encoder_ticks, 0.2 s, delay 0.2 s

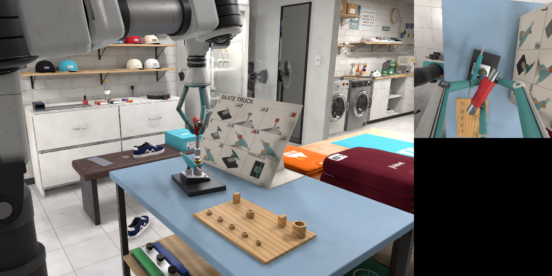R joints 97 -6 -102 54 -77 84 -98, 556 193 190, 0 0 -100, 92 -38 0, 14, tips 0 -14 198, 12 6 199, -12 7 198. Torso joints 444. Base. Camera 28 -695 437, 52 82 -25, 84 -54 0
3155,1977,889,2665,1171,3001,928,14,0,-14,198,12,6,199,-12,7,198,444,0,0,2048

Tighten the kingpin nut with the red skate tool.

3147,1976,905,2662,1157,3011,355,1,0,0,193,-7,-7,190,5,-5,190,444,0,0,2048
